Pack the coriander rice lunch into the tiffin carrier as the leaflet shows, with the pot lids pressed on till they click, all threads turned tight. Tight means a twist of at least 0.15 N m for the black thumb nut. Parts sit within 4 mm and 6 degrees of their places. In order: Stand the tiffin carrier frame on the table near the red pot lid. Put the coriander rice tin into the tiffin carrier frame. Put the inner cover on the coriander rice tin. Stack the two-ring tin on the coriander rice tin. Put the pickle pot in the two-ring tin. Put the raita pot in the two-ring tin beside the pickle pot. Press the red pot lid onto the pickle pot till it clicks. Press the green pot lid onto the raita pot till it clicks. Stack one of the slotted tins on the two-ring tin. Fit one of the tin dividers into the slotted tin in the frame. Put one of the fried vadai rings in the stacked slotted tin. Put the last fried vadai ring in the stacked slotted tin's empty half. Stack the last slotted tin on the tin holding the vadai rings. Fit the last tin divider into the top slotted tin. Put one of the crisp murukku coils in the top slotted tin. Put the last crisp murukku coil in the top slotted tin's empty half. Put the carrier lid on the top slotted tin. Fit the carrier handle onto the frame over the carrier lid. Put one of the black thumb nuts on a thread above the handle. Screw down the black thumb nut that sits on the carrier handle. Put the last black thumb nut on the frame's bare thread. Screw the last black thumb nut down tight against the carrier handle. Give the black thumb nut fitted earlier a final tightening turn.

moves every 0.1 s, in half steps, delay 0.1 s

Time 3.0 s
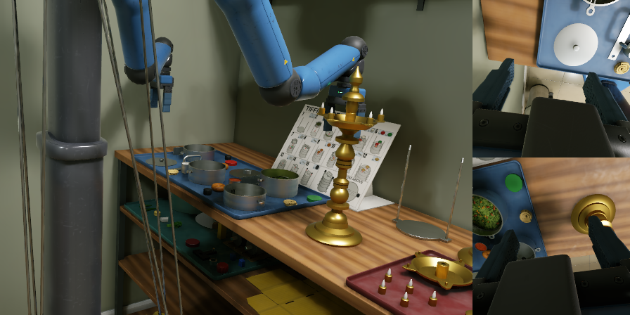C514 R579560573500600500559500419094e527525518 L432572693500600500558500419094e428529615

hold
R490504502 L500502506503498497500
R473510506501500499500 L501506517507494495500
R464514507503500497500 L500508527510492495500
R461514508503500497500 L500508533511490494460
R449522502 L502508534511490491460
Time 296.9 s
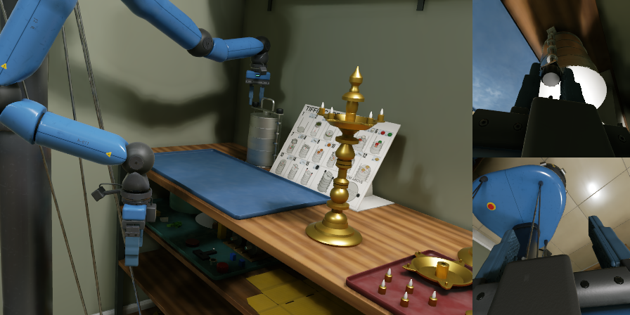C514 R450630500500600500511500401094e377541492 L524563718500600500599500517029e467506661

L500500500499394498500
L500498500499392498500
L500498500500392500500
L499498498500394500500
L499500498500394500500
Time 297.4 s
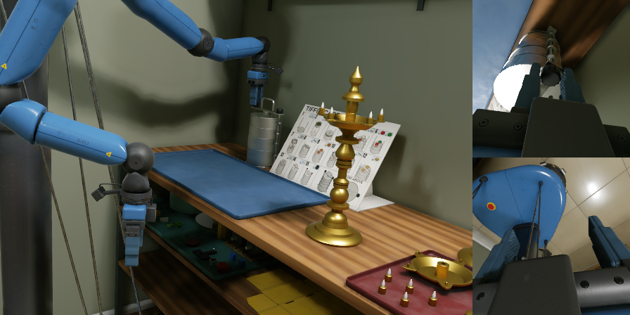C514 R450630500500600500511500401094e377541492 L524563718500600500538500593029e467506661

L500500500500392500500
L500498500500394500500
L500500500500408500500
L500500500500428500500
L500498500500460500500
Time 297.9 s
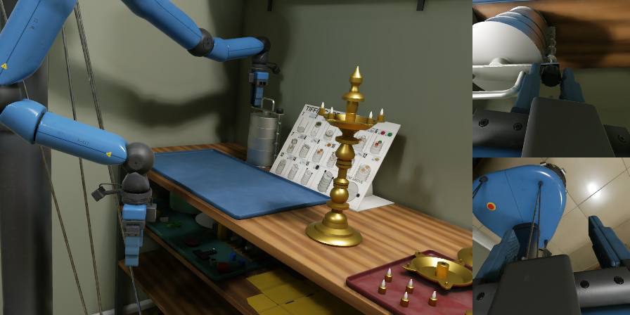C514 R450630500500600500511500401094e377541492 L524563718500600500456500590029e467506661

hold
L500500500500498500500
L500500500500500500495
hold
hold
hold
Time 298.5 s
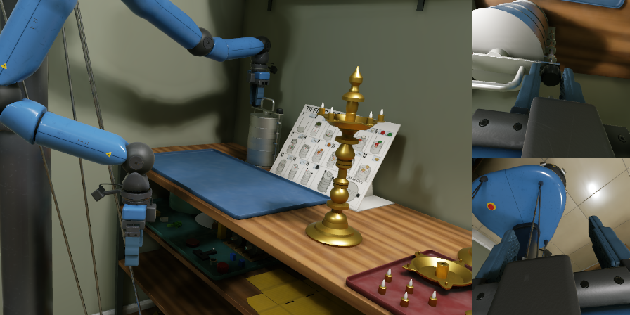C514 R450630500500600500511500401094e377541492 L524563718500600500446500584025e468506661

L499500498500500500495
hold
L499500498500504500495
L499500498500530500500
L499500498500558500500
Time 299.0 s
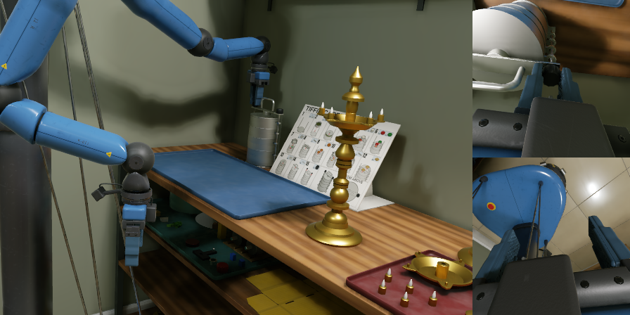C514 R450630500500600500511500401094e377541492 L524563718500600500450500587024e468506661

L499500498500584500500
L499500498500600500500
L499500498500606500500
L499500498500606500500
L499500498500606500500
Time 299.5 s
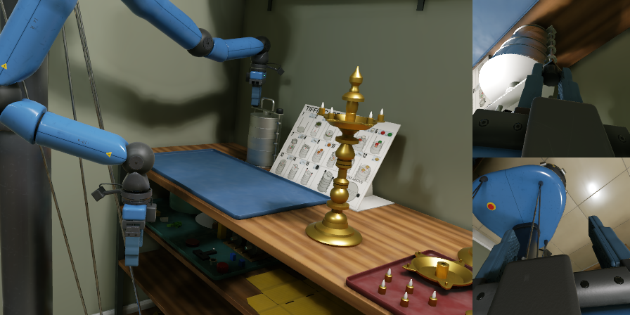C514 R450630500500600500511500401094e377541492 L524563718500600500542500591024e467506661

L499500498500608500500
L499500498500608500500
L499500498500608500500
L499500498500608500500
L499500498500608500500
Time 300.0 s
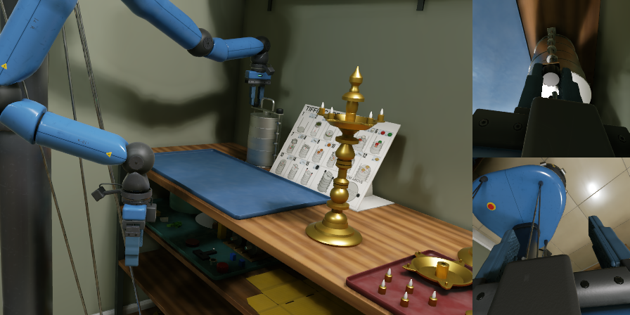C514 R450630500500600500511500401094e377541492 L524563718500600500599500511024e467506661

L499500498500606500500
L499500498500606500500
L499500498500608500500
L499500498500608500500
L499500498500608500500
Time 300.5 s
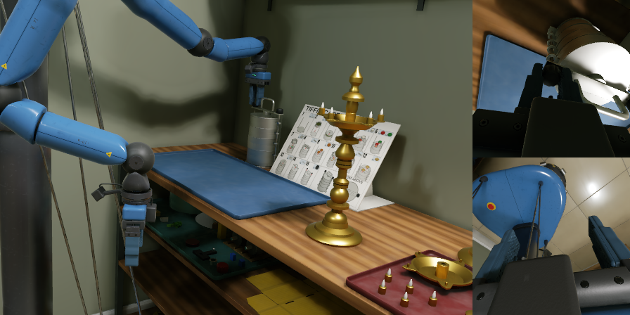C514 R450630500500600500511500401094e377541492 L524563718500600500561500421024e467506661

L499500498500608500500
L499500498500608500500
L499500498500608500500
L499500498500608500500
L499500498500606500500
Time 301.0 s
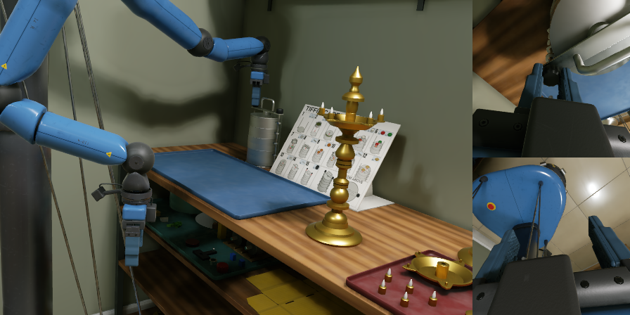C514 R450630500500600500511500401094e377541492 L524563718500600500464500407024e467506661

L499500498500606500500
L499500498500608500500
L499500498500608500500
L499500498500608500500
L499500498500608500500
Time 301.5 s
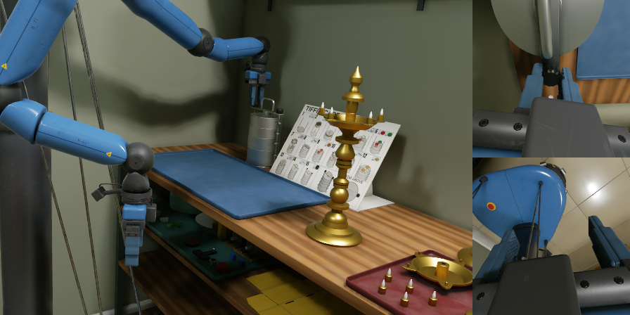C514 R450630500500600500511500401094e377541492 L524563718500600500402500482024e467506661

L499500498500604500500
L499500498502590499500
L499500498502572499510
L499500498500542500505
hold
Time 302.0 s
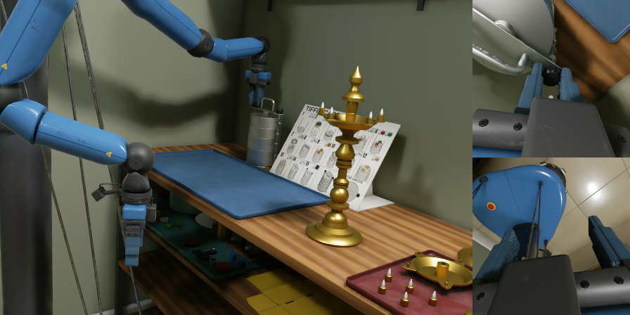C514 R450630500500600500511500401094e377541492 L524563718500600500415500553024e467506661

hold
hold
hold
hold
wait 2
L500500500500472500500
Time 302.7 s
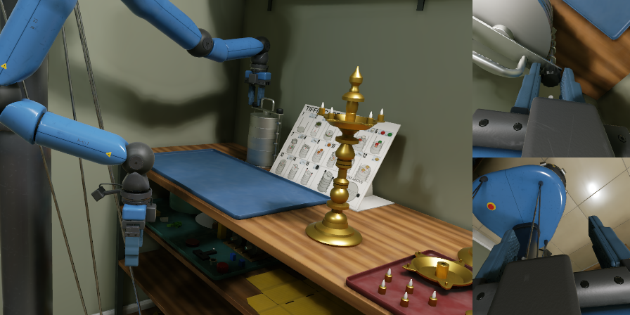C514 R450630500500600500511500401094e377541492 L524563718500600500415500553029e467506661

L500500500500440500500
L500498500500416500500
L500498500500400500500
L500500500500394500500
L500500500500392500500
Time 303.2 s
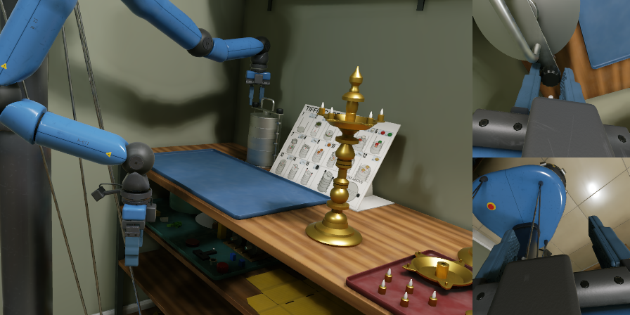C514 R450630500500600500511500401094e377541492 L524563718500600500403500476029e467506661

L500500500500392500500
L500498500500392500500
L500498500500394500500
L500500500499394498500
L500500500499392498500
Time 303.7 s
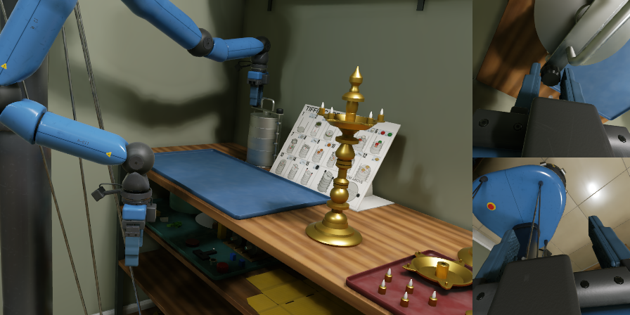C514 R450630500500600500511500401094e377541492 L524563718500600500460500408029e467506661

L500500500498392501500
L500498500498392501500
L500498500500394500500
L500500500500394500500
L500500500500392500500
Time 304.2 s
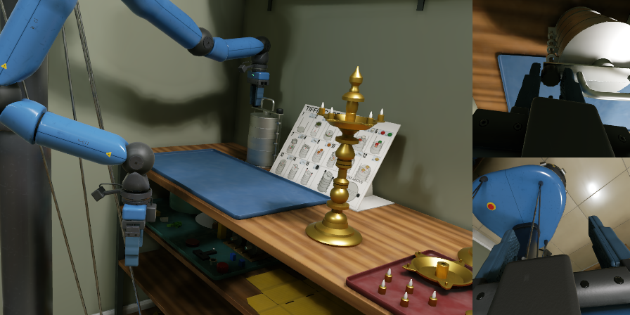C514 R450630500500600500511500401094e377541492 L524563718500600500565500424029e468505661

L500500500500392500500
L499500498499394498500
L500500500499394498500
L500500500500392500500
L500498500500392500500
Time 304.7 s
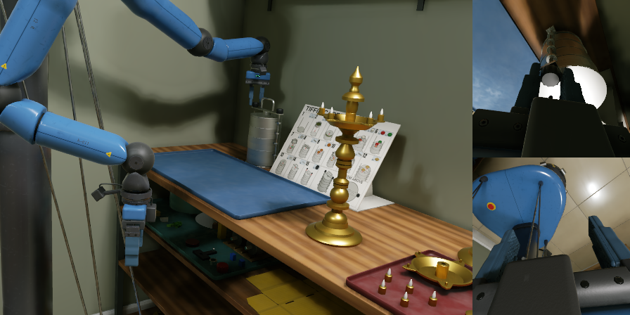C514 R450630500500600500511500401094e377541492 L524563718500600500599500516029e467506661

L500498500500392500500
L500500500500394500500
L500500500500394500500
L500500500500392500500
L500498500500392500500
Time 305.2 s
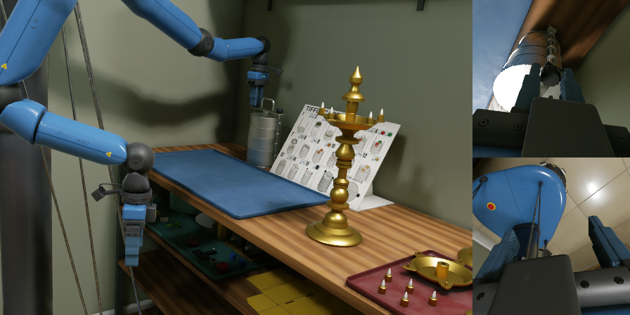C514 R450630500500600500511500401094e377541492 L524563718500600500538500593029e468505661

L500498500500392500500
L500500500500396500500
L500500500500410500500
L500500500500428500500
L500500500500458500500
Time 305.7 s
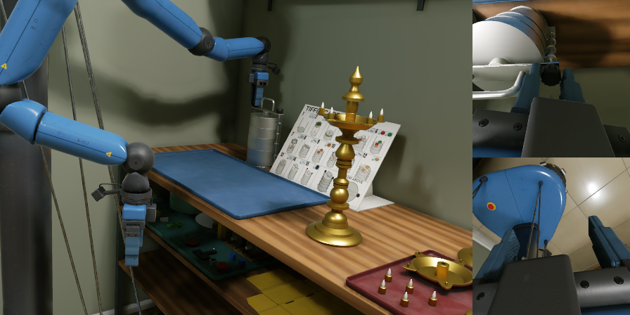C514 R450630500500600500511500401094e377541492 L524563718500600500452500588029e468505661

hold
hold
L500498500500500500495
hold
hold
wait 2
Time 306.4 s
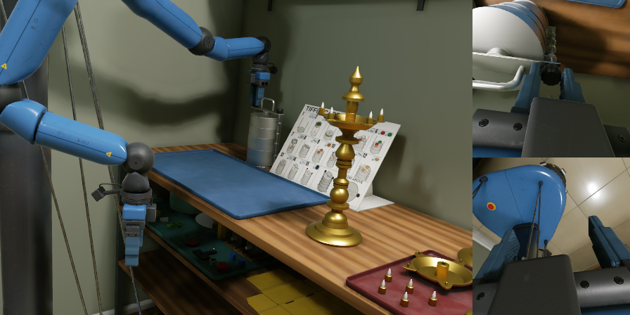C514 R450630500500600500511500401094e377541492 L524563718500600500446500584028e468505661

L499500498500500500495
hold
L499500498500500500495
L499500498500506500500
L499500498500530500500
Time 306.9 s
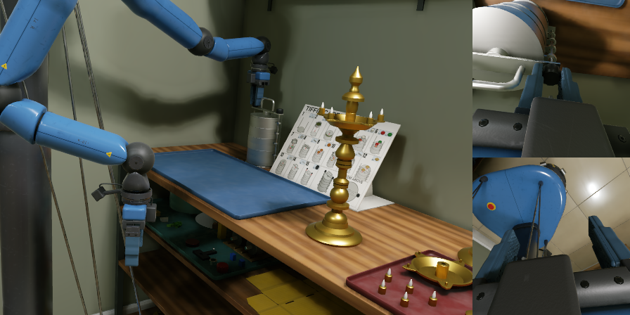C514 R450630500500600500511500401094e377541492 L524563718500600500447500585023e468505661

L499500498500558500500
L499500498500582500500
L500500500502600499500
L500500500502606499500
L500500500500606500500
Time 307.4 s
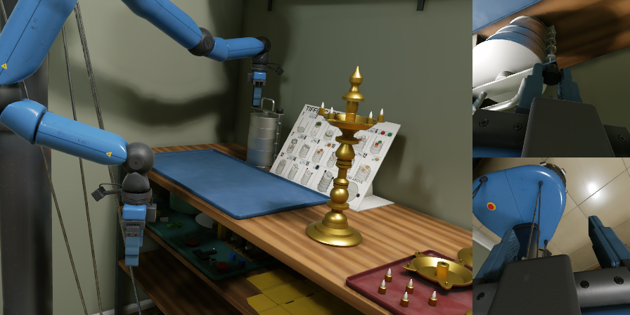C514 R450630500500600500511500401094e377541492 L524563718500600500504500600023e468505661

L500500500500608500500
L500500500500608500500
L499500503500606500500
L499500503502608499500
L501500502502608499500
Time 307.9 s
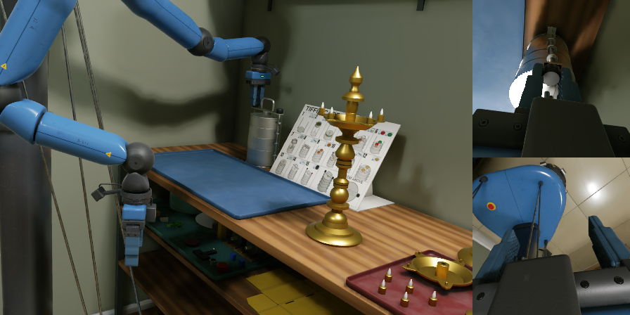C514 R450630500500600500511500401094e377541492 L524563717500600500591500540023e468506661

L501500502500608500500
L501500502502608499500
L502500503502608499500
L502500503500606500500
L503500501500606500500
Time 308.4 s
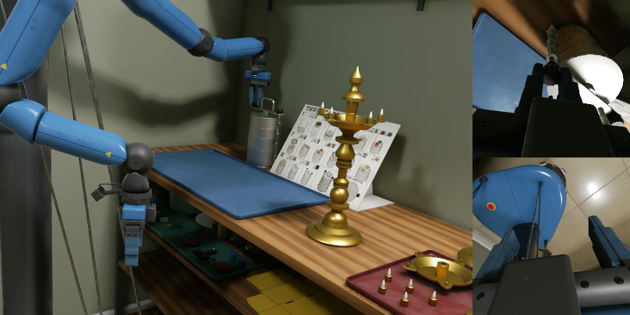C514 R450630500500600500511500401094e377541492 L524563718500600500582500443023e468505661

L503500501502608499500
L503500501502608499500
L503500501500608500500
L503500501500608500500
L504500499502608499500
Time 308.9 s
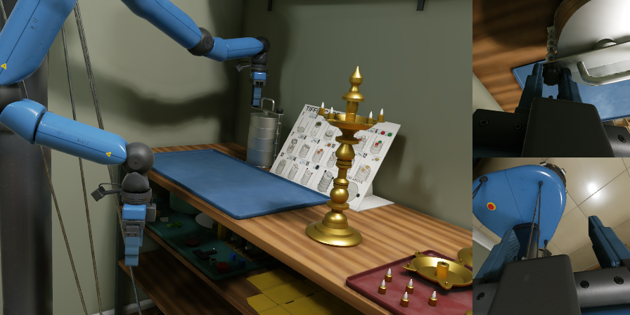C514 R450630500500600500511500401094e377541492 L524563718500600499494499400023e468505662

L503500498502606499500
L503500498502608499500
L503500498502608499500
L503500498502608499500
L502500496500608500500
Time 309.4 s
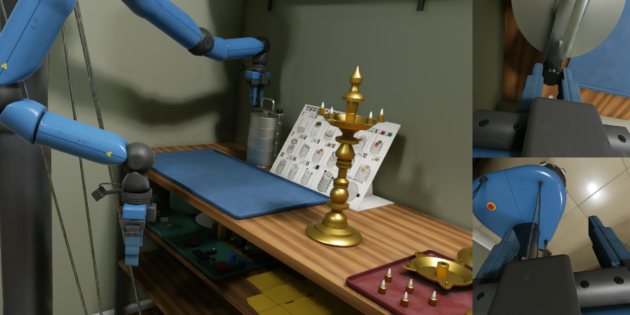C514 R450630500500600500511500401094e377541492 L524563718500600500412500453023e468505662

L502500496500608500500
L502500496500606500500
L502500496500592500500
L501500497500572500510
L501500497500542500506
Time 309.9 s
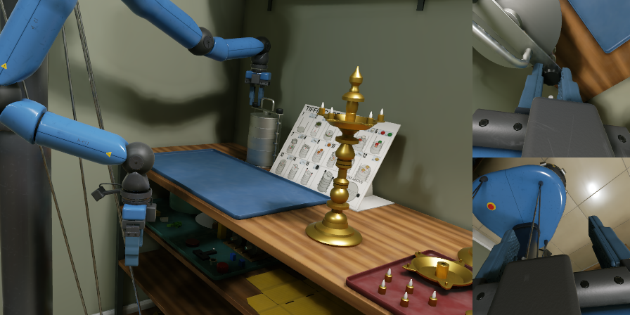C514 R450630500500600500511500401094e377541492 L524563718500600500407500537023e468505661

hold
L501500497
hold
hold
hold
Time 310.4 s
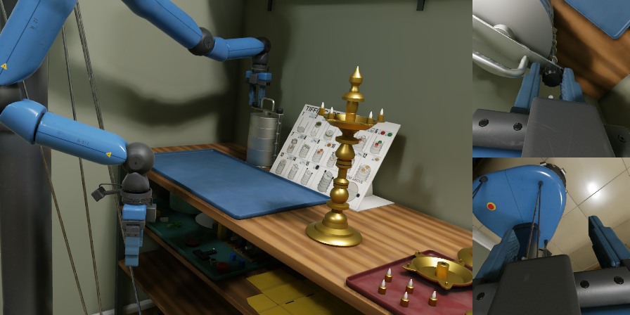C514 R450630500500600500511500401094e377541492 L524563718500600500415500553029e468505661

hold
hold
L500500500500470500500
L500500500500438500500
L499498498500416500500
L499498498500402500500
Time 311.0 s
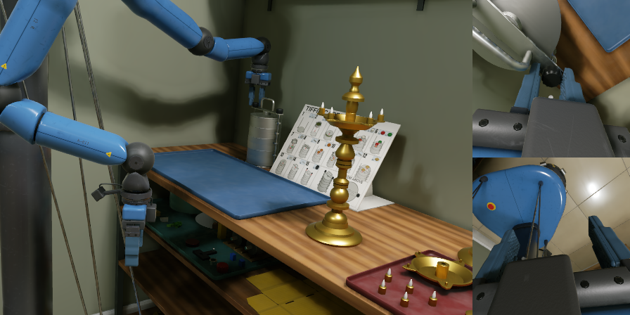C514 R450630500500600500511500401094e377541492 L524563718500600500401500516029e468505661

L500500500500394500500
L500500500500392500500
L498498501500392500500
L497500499500394500500
L500500500500394500500
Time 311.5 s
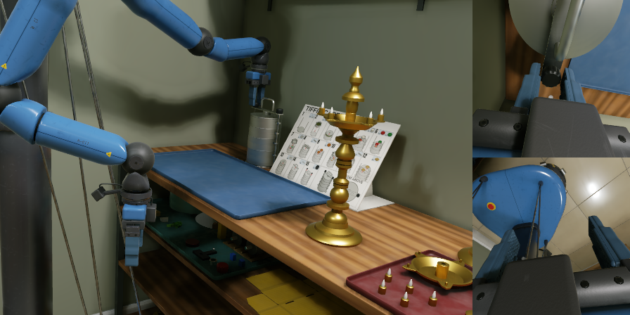C514 R450630500500600500511500401094e377541492 L524563718500600500434500425029e468505661

L500500500500392500500
L500498500500392500500
L499500498500392500500
L499498498500392500500
L500500500500394500500
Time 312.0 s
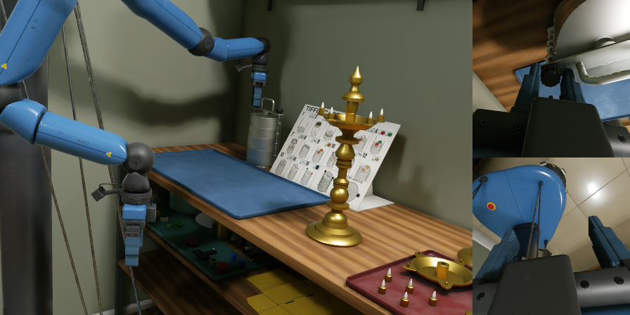C514 R450630500500600500511500401094e377541492 L524563718500600500530500405029e468506661

L500500500500394500500
L500498500499392498500
L500498500499392498500
L500500500500392500500
L499500498500392500500
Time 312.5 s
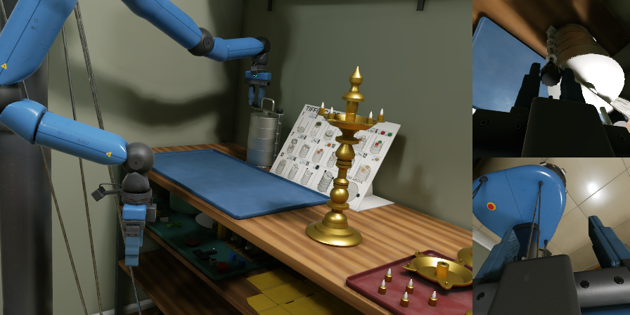C514 R450630500500600500511500401094e377541492 L524563718500600500597500476029e468505661

L499500498500394500500
L500500500500392500500
L500498500500392500500
L500498500500394500500
L500500500500394500500
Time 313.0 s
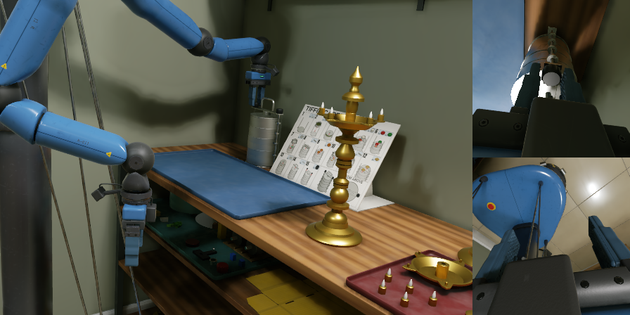C514 R450630500500600500511500401094e377541492 L524563718500600500571500570029e468505661

L500500500500392500500
L500500500500392500500
L500498500502394499500
L499498498502396499500
L499500498500408500500
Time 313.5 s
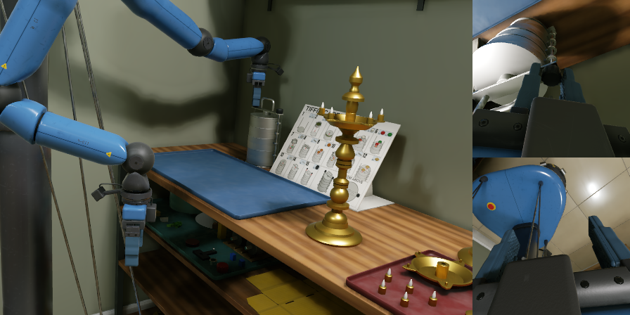C514 R450630500500600500511500401094e377541492 L524563718500600500479500598029e467506661

L500500500500426500500
L500498500500458500500
hold
hold
L498500501500500500495
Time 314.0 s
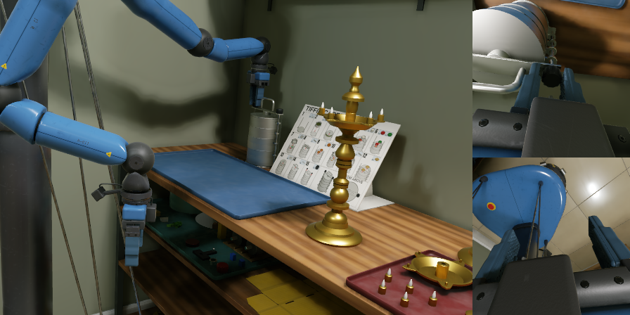C514 R450630500500600500511500401094e377541492 L524563718500600500446500584029e468506661

hold
L500500500
hold
L502498499500502500495
hold
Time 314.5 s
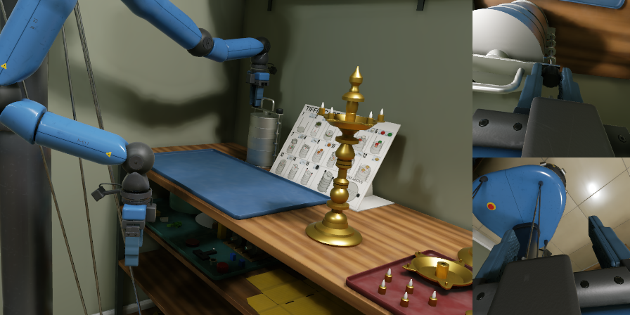C514 R450630500500600500511500401094e377541492 L524563718500600500446500584024e467506661

L502498499500504500495
L502498499500528500500
L502498499500558500500
L502500499500584500500
L502500499500600500500
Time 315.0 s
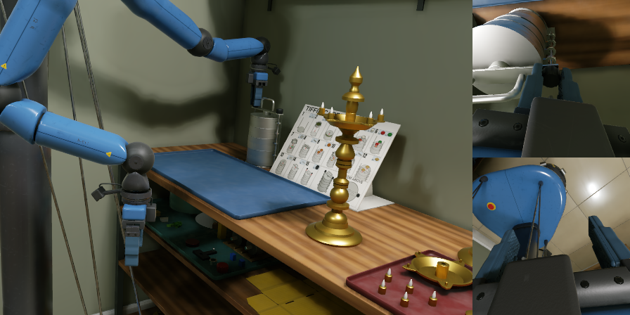C514 R450630500500600500511500401094e377541492 L524563718500600500483500599024e467506661

L501500497500608500500
L501500497500608500500
L501500497500608500500
L501500497500608500500
L502500496500608500500
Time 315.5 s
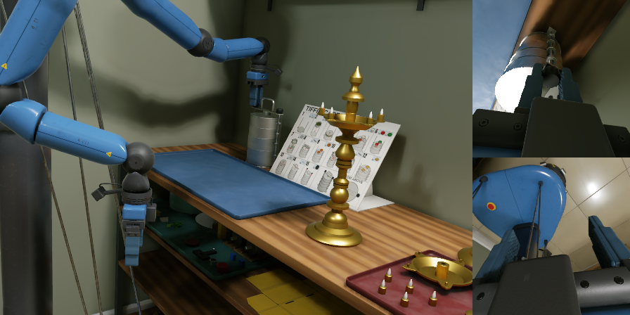C514 R450630500500600500511500401094e377541492 L524563718500600500575500566024e467506661

L501500494500610500500
L501500494500610500500
L499500496498608501500
L499500496498608501500
L499500496500608500500
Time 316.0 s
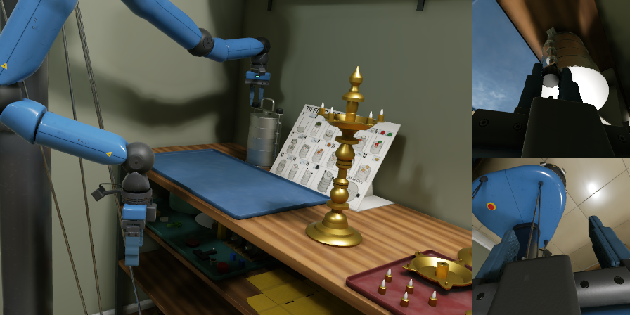C514 R450630500500600500511500401094e377541492 L524563718500600500598500481024e467506661

L498500494500608500500
L498500494499610503500
L498500497499610503500
L498500497500608500500
L498500497500608500500
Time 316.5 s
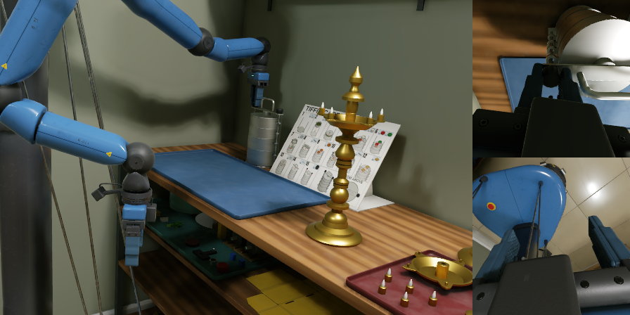C514 R450630500500600500511500401094e377541492 L524564718500600500525500403024e468506661

L498500497501608502500
L498500497501608502500
L498500497501608502500
L496500498500606500500
L497500499500606500500
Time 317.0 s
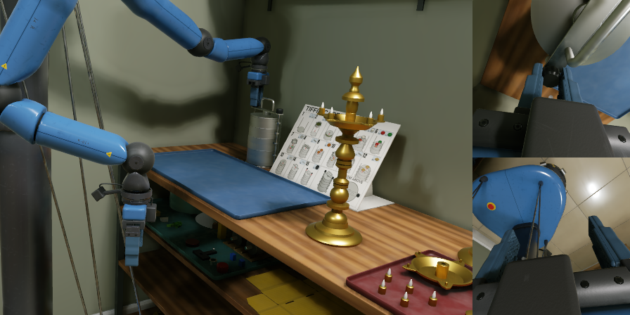C514 R450630500500600500511500401094e377541492 L524564718500600500430500428024e467506661

L497500499501608502500
L499500498501608502500
L499500498500608500500
L500500500500604500500
L500500500500590500500
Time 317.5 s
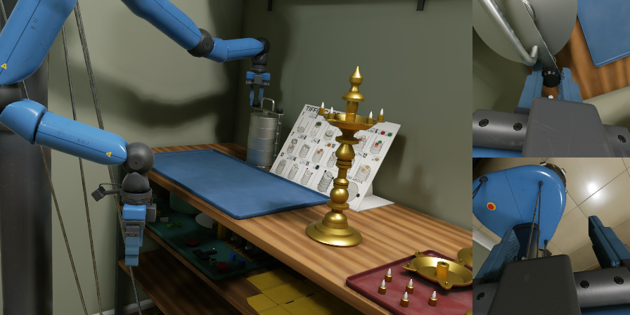C514 R450630500500600500511500401094e377541492 L524564718500600500402500521024e467506661

L500500500500572500510
L500500500500542500505
hold
L500500500500502500500
hold
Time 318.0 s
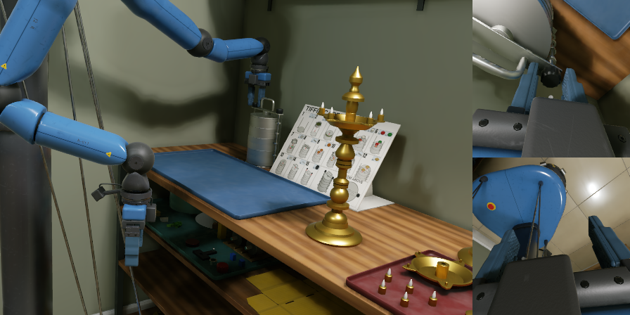C514 R450630500500600500511500401094e377541492 L524564718500600500415500553031e467506661

hold
hold
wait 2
L500498500500470500500
L500498500500438500500
L500500500500416500500
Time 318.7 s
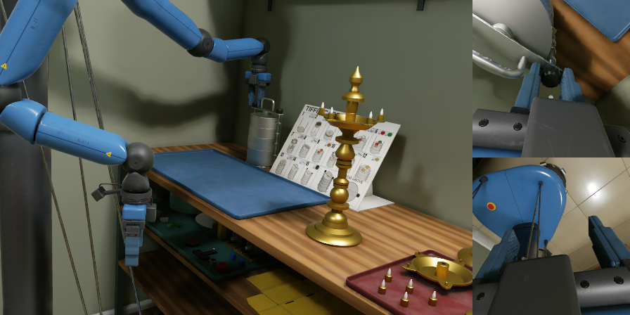C514 R450630500500600500511500401094e377541492 L524564718500600500411500545029e467506661

L500500500500402500500
L500500500500394500500
L500498500500392500500
L499498498499394498500
L499500498499394498500
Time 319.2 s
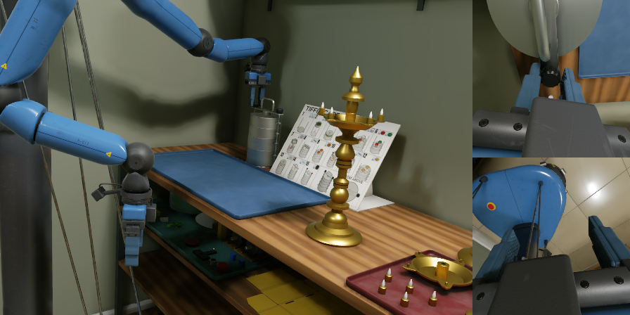C514 R450630500500600500511500401094e377541492 L524564718500600500410500457029e467506661

L500502500498392501500
L500500500498392501500
L500498500500392500500
L499500498500394500500
L500498500500394500500
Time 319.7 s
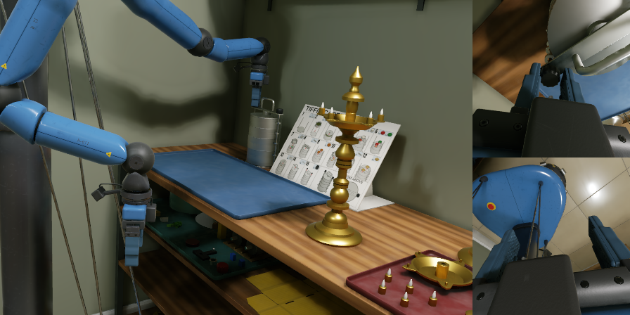C514 R450630500500600500511500401094e377541492 L524564718500600500500500400029e467506661

L500498500499392498500
L500498500499392498500
L500500500500392500500
L500500500500392500500
L500500500500394500500
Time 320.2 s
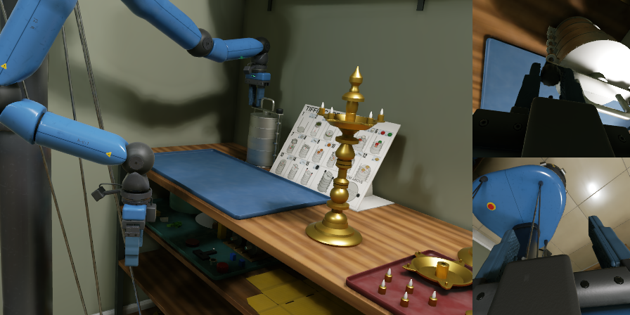C514 R450630500500600500511500401094e377541492 L524564718500600500585500448029e467506661

L500500500500394500500
L500498500499392498500
L499498498499392498500
L497500499500394500500
L500500500500394500500
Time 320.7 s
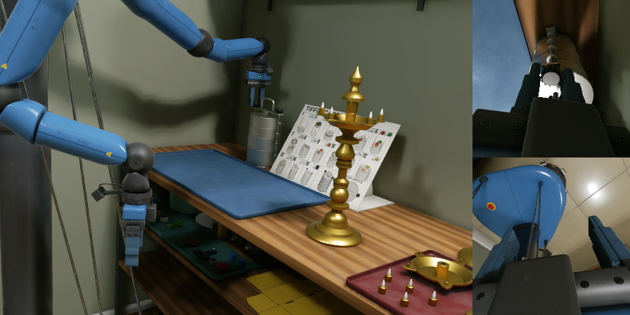C514 R450630500500600500511500401094e377541492 L524564718500600500589499545029e467507661

L500500500500392500500
L500500500500392500500
L500500500499392498500
L500498500499392498500
L500498500500396500500
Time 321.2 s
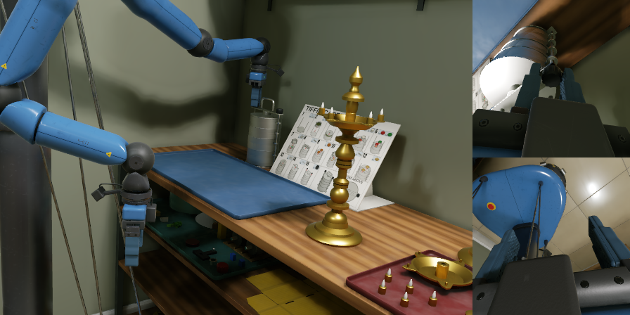C514 R450630500500600500511500401094e377541492 L524564718500600500507500600029e467506661

L500500500500410500500
L500500500500428500500
L500500500500458500500
L500498500
hold
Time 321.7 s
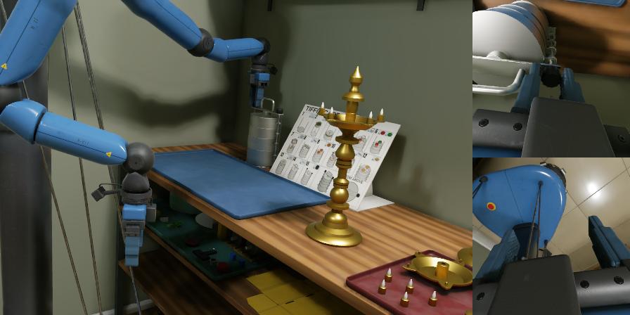C514 R450630500500600500511500401094e377541492 L524564718500600500446500584029e467506661

L499500498500500500495
hold
hold
hold
hold
